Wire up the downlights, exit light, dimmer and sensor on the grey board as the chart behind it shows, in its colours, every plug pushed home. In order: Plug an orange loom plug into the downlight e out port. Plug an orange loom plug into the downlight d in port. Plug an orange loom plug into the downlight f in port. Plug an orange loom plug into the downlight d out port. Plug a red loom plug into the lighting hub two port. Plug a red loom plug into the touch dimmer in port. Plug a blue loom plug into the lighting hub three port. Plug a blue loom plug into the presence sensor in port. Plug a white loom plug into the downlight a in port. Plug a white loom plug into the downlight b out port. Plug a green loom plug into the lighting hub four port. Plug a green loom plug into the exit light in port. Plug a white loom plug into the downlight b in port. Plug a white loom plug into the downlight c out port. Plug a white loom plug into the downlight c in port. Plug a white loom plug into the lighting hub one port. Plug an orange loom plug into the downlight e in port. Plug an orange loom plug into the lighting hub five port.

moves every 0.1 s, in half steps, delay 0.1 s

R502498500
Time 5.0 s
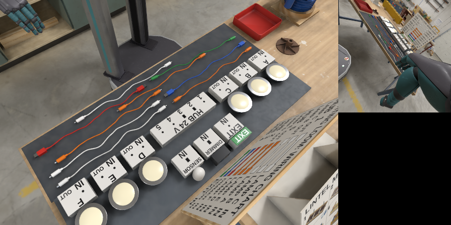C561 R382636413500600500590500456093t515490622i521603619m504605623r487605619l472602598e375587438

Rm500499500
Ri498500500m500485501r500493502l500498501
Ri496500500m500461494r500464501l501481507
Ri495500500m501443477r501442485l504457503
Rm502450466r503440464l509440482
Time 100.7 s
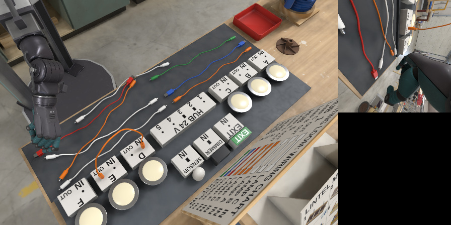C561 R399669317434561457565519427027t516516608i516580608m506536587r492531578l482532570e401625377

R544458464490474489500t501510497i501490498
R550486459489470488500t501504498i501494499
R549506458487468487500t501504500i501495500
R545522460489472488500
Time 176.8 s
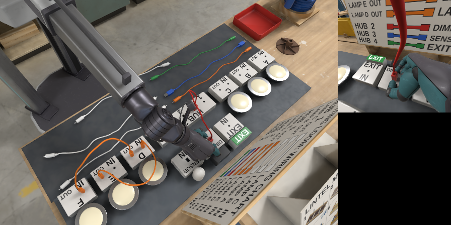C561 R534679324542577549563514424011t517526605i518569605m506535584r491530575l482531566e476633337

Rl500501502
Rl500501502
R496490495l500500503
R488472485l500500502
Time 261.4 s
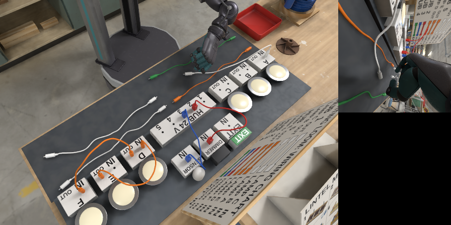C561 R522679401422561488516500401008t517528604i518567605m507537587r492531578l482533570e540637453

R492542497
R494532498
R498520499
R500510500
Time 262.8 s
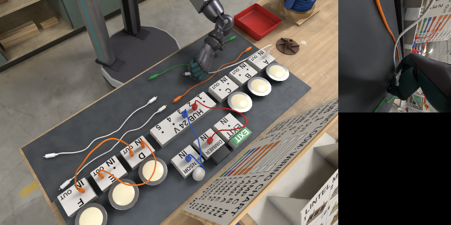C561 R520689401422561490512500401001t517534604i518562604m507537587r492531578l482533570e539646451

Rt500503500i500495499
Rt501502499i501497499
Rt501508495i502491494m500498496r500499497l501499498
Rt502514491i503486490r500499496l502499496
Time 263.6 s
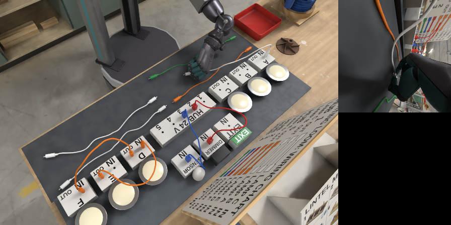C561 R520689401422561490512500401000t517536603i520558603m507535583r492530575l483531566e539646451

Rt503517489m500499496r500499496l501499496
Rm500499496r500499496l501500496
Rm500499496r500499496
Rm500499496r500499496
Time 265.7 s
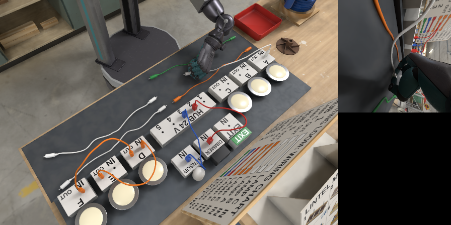C561 R520689401422561490512500401000t517536604i519558604m507532570r493528566l483529561e539646451

R500482500501500498500
R500476500503500495500
R500468500505498492500
R504456500508496484500
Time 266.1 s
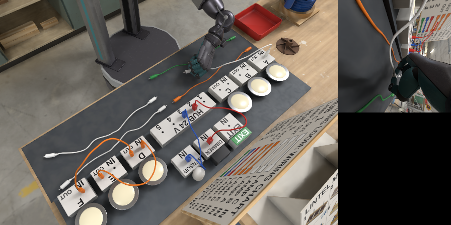C561 R520685401423564491512501401000t517536604i519558604m507532570r493528566l483529561e539642451

R507448504511496479500
R516450512514494474500
R525456521517494470500
R533466526516492468500
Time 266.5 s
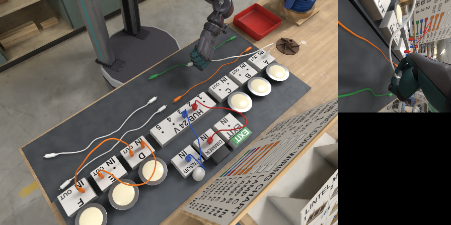C561 R523675403436576495517508402000t517536604i519557604m507532570r493528566l483529561e534628452

R537478531516492468500
R541482533518492469500
R541482533518494469500
R540484530519494467500
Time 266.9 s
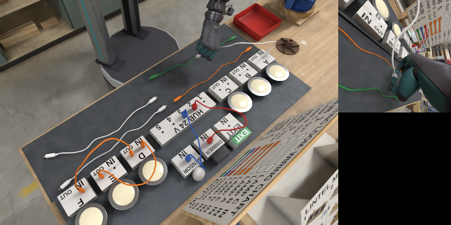C561 R531670410455589502525514404000t517536604i519557604m507532570r493528566l483529561e530616454

R539484528519494467500
R541488517519492467500
R541490503517492466500
R541492484517494466500
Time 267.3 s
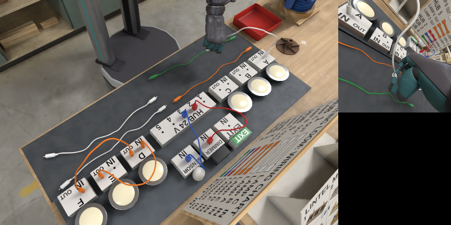C561 R541667415478597512535519408000t517536604i519557604m507532570r493528566l483529561e526610455

R540494471518494469500
R541496462518492469500
R542496460517492466500
R540496459517494466500
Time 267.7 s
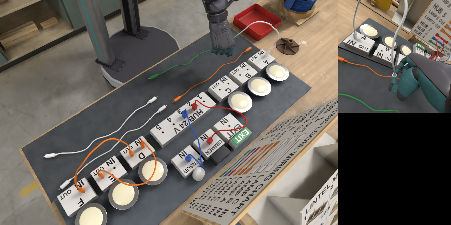C561 R550666410499597524544521413000t517536604i519557604m507532570r493528566l483529561e523609444

R540496459517494466500
R542498460518492469500
R542500460518492469500
R542506460517494466500
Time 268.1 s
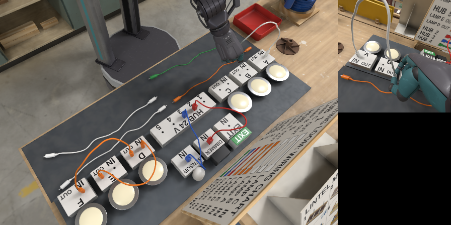C561 R560664402520591536554520418000t517536604i519557604m507532570r493528566l483529561e521611429

R538514463516494468500
R532526468514494474500
R525536476510496480500
R516536486508498488500
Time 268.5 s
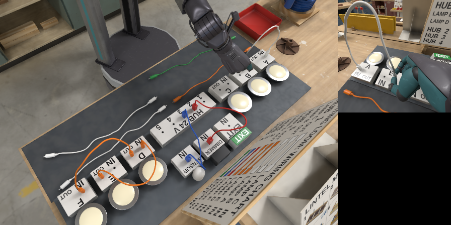C561 R568667395537580547562517423000t517536604i519557604m507532570r493528566l483529561e520619415

R510526492504500493500
R505516496
R501508498
hold
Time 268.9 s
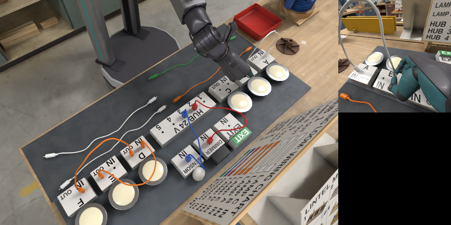C561 R570672394540577549563516424000t517536604i519557604m507532570r493528566l483529561e520626411

hold
hold
R502504501498500499500
R502508501
R500510500499502497500
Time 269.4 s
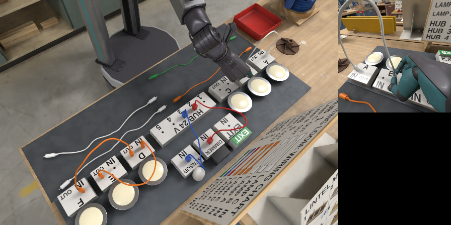C561 R570673394540577549563515424000t517536604i519557604m507532570r493528566l483529561e520627411

R501508498
R500506500
R502506501
R502506501
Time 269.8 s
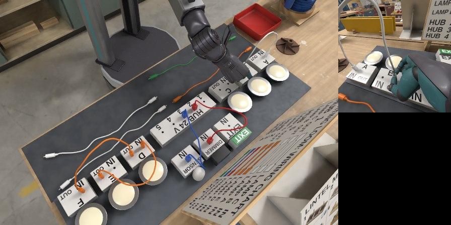C561 R570674394542577548563514423000t517536604i519557604m507532570r493528566l483529561e519628411

R502508501
R500508500
R501508498
hold
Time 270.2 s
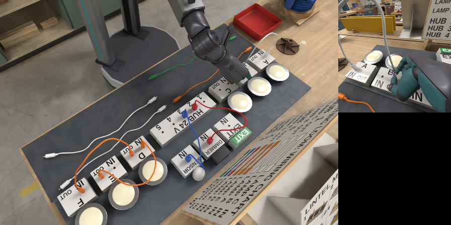C561 R570676394542577548563514423000t517536604i519557604m507532570r493528566l483529561e519630411

hold
hold
R502506501t501508496i501494496m500503515r499503510l500503508
R503510499t502515491i503487491m500502511r499502507l500502505
R503512499t503521486i504482486m500501503r499501500l501501500
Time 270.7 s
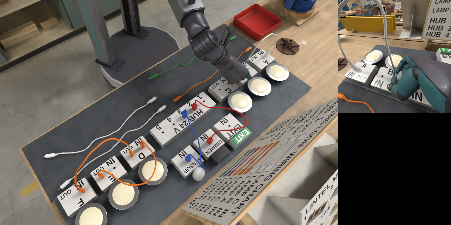C561 R570676394542577548563514423000t518536604i519558604m507533574r493529569l483530563e519630411

R503514499i504482487m500499496
R503514499m500499496l502500496
R503514499t501521486i504483488m500499496r500499496l501500496
R503512499m500499496r500499496l501500496
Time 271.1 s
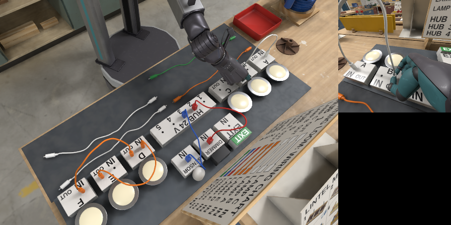C561 R570677393542577548563514423000t519536604i519557603m507533577r492530569l482531563e520631411

R503512499m500499496r500499496l501500497
R503514499m500500496r500500496l501500497
hold
hold
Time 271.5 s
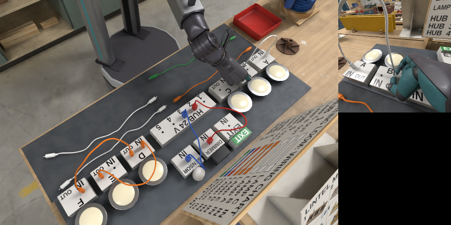C561 R570678393542577548563514423000t519536604i519557602m507532572r492529565l483530558e520632411

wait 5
R503500499t500511494i502491495
Rt499500500i500501500l500500501
Rt500499500l500500501
Rl501500500
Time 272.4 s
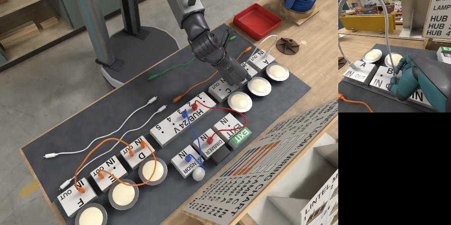C561 R570678393542577548563514423000t519536605i521558603m507533571r492529564l483530557e520632411

Rt500499500i499500500l501500500
Rt500498500
Rt500495500i499505501m500500501r500500501l500500501
Rt499491499i498510502m500502505r499501505l500500502
R500498500t499492500i499510502m500502510r499500506l500501508
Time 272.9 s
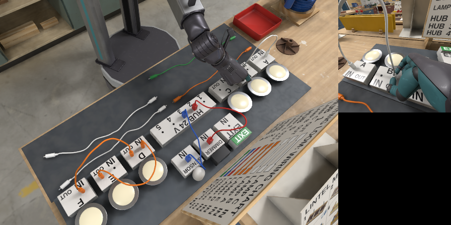C561 R570678393542577548563514423000t519532605i519560603m507533571r493529564l482530557e520632411

R494482494t499497499i499505501m500501506r500499507l500501506
R485466486t499501500m499500507r500501508l500501509
R470452491m499502507l500501506
R456444505m500501503r499502504l500501506
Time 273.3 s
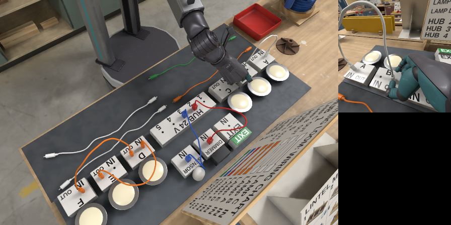C561 R568674392542577548562514423011t518526604i517569605m507534580r492529573l482531565e518628410

R447452530m500501503l500501502
R443470556m500501503r500501501l500501502
R441478569
R443482570
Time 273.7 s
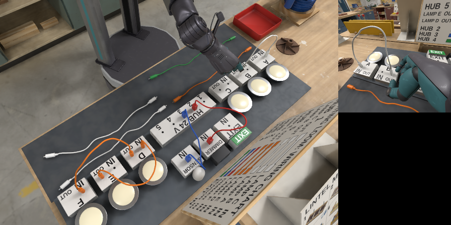C561 R557665398542577548562514423010t517527604i517569605m507535585r491531577l482532570e508620417

R452484576
R459486583
R475488588
R488490590
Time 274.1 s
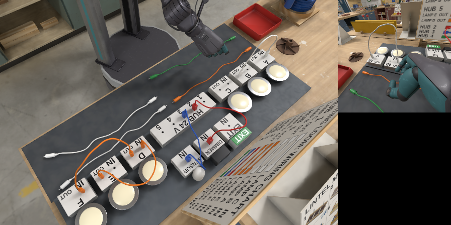C561 R546661415542577548562514423010t517527604i517569605m506536587r492531578l482532570e498616434

R495492582
R499492568
R503494552
R502498537
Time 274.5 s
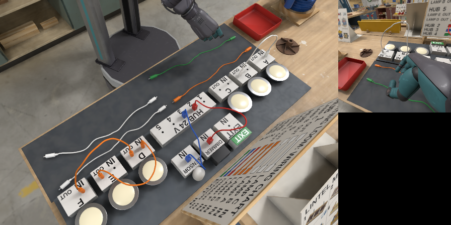C561 R544659432542577548562514423010t517527604i517569605m506536587r492531578l482532570e495614451

R501500517
R501500506
hold
hold
hold
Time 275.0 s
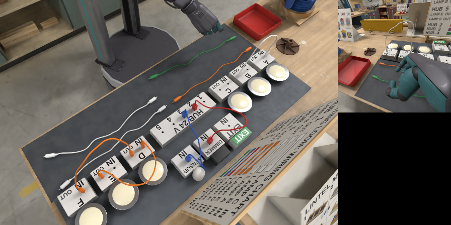C561 R544658437542577548562514423010t517527604i517569605m506536587r492531578l482532570e495613456

B499496500
B497490500
B495483500
B493475499
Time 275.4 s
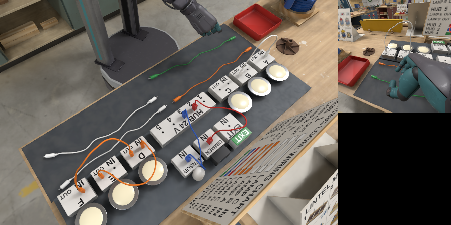C561 R543658436542577548563514423010t517527604i517569605m506536587r492531578l482532570e494613454

B491469499
B489463499
B487457499
B486452499
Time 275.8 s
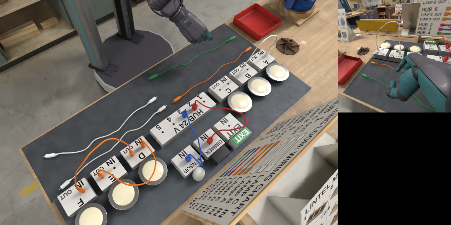C561 R532658425542577548562514423010t517527604i517569605m506536587r492531578l482532570e484613445

B485449499
B484445499
B483443499
B483441498
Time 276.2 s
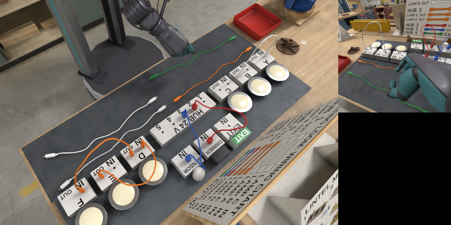C561 R514658407542577548562514423010t517527604i517569605m506536587r492531578l482532570e468613428

B483441498
B483441499
B483444499
B484445499
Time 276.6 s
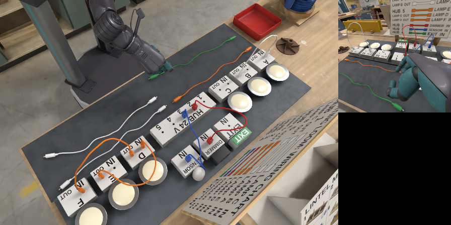C561 R495658388542577548562514423010t517527604i517569605m506536587r492531578l482532570e449613409

B485449499
B486453499
B488458499
B490463499
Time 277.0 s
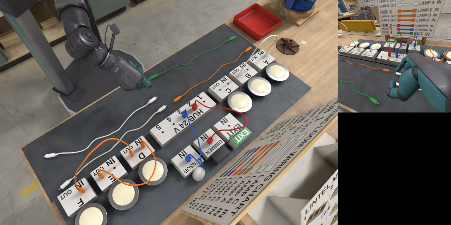C561 R479658372542577548562514422010t517527604i517569605m506536587r492531578l482532570e432613393

B491470499
B493477499
B495485500
B498491500
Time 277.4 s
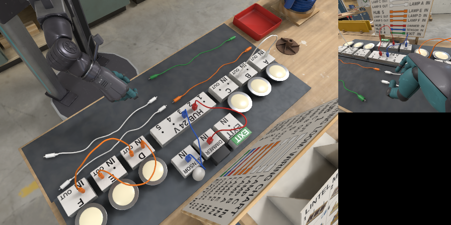C561 R470658363543577548561514422010t517527604i517569605m506536587r492531578l482532570e422613383

hold
hold
hold
hold
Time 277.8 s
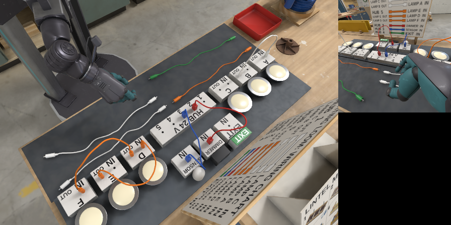C561 R469658362542577548561514422010t517527604i517569605m506536587r492531578l482532570e421613381

hold
R506502506496500507500t500501500i500499500
R510504514490500513500t500502499
R516504519484500518500t501505498i501495498m500499497r500499497l501500498
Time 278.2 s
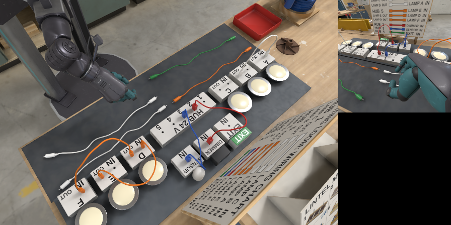C561 R469658363540579546561514422010t517527604i517569605m506536587r492531578l482532570e421613382

R521504520479498522500t500500499i500499500m500501500r499500500l501500501
R529504511476498527500t500503499i500496499m500500499r500500499l501500500
R535506500476500527500t500498501i500501501m500501502r500500501l500500502
R539504501476500527500
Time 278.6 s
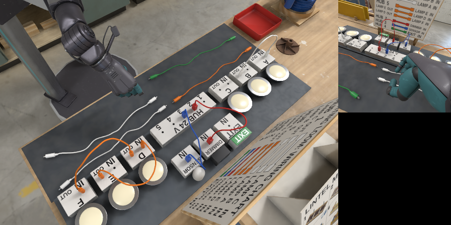C561 R473660365527590535559513421006t517530603i518566604m506536586r491531577l482532570e430609390

R540502504476498527500t500498501
R540502508475498529500
R538504514475498529500
R535502519474498526500
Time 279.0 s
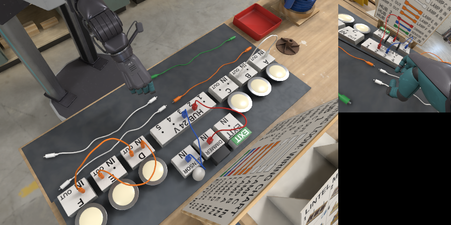C561 R481661366504599516557511419008t518529604i518567605m507537587r492531578l482532571e444606397

R532502524476500527500
R528504531475500529500
R526506535475498529500
R520504536476498527500
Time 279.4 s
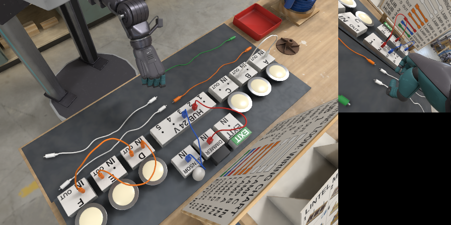C561 R487661371483599497556507417008t518529604i518567605m507537587r492531578l482532571e457606408

R515506540476498527500
R510506544475498529500
R505506545475500529500
R499506544478500529500
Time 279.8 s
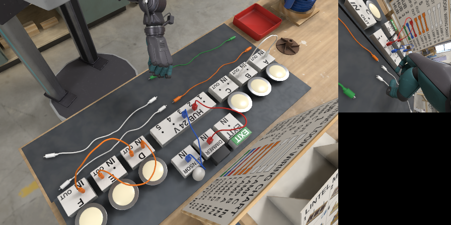C561 R489662379463591479556503417008t518529604i518567605m507537587r492531578l482532571e467609423

R493508545478498529500
R489510545476498527500
R489514545476500527500
R500518542480500525500
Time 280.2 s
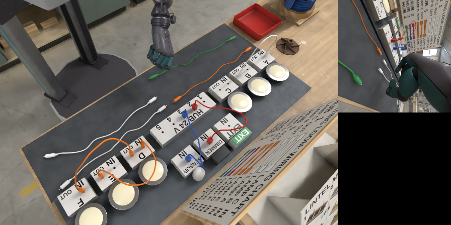C561 R486663389446576463556500417008t518529604i518567605m507537587r492531578l482532571e473616437

R510524537484500523500
R515528528491502518500
R516526519497504512500
R513516510
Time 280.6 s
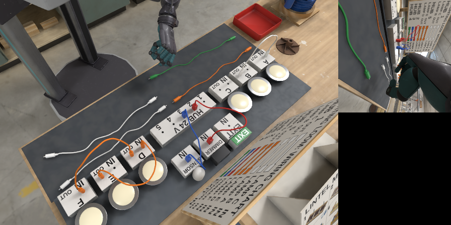C561 R488667396436563456556499417008t518529604i518567605m507537587r492531578l482532571e479625447

R505506503501502503500
hold
hold
R501502498
hold
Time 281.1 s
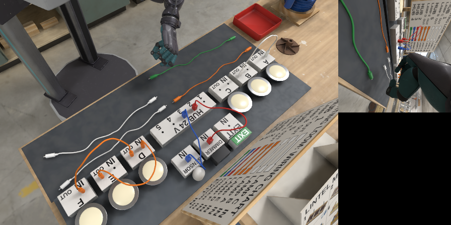C561 R489669397434562457555500416008t518529604i518567605m507537587r492531578l482532571e482627448

hold
hold
R499500497
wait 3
R498516496
R493534496500504500500
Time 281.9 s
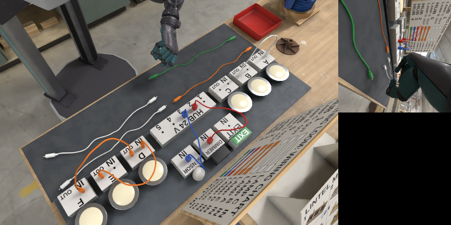C561 R488669397434562457555500416008t518529604i518567605m507537587r492531578l482532571e482627448

R490550496500506500500
R488560497500508500500
R489558495500508500500
R490552496500506500500
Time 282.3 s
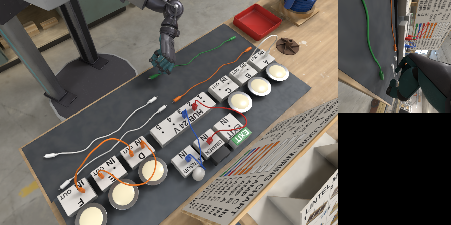C561 R486680397432561460550500414008t518529604i518567605m507537587r492531578l482532571e482636447

R493542496
R495532497
R497520498
R499510497
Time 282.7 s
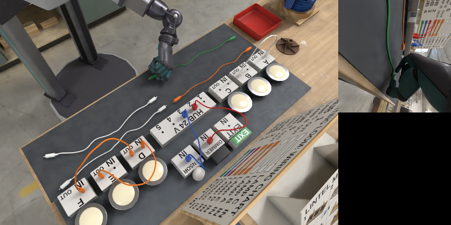C561 R484689397431561461549500413008t518529604i518567605m507537587r492531578l482532571e482644446

R499504497
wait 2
Rt500503500i500497500
Rt500505500i500495499
hold
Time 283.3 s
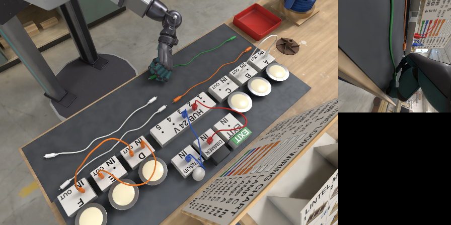C561 R484689396431561461549500413008t517529604i518566605m507537587r492531578l482532571e482644446

Ri501495499
Ri501495499
Rt500502500
Rt500503500i500496499
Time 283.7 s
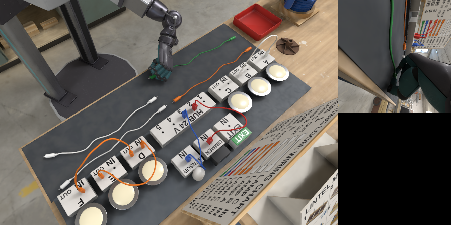C561 R484689396431561461549500413000t517534604i519560604m507537587r492531578l482532571e482644446

Rt500502498m500500499l501500500
Rt501508495i502491495m500498496r500499496l501500497
Rt502511494i503489493l502499496
Rt501506497i501494496m500498496r500499496
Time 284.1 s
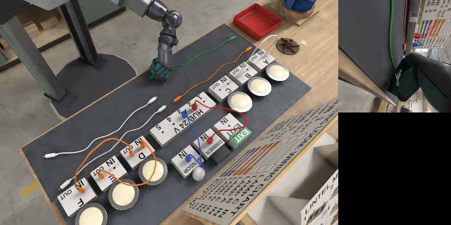C561 R484689396431561461549500413000t517535603i519558604m507536586r492531578l482532570e482644446

Ri498494496m500498496r500499496l502500496
Rt502508495i497493496m500498496r500499496l502499496
Rt502506496i501493496m500499496r500499496l501499496
Ri501493497m500499496r500499496l501499496
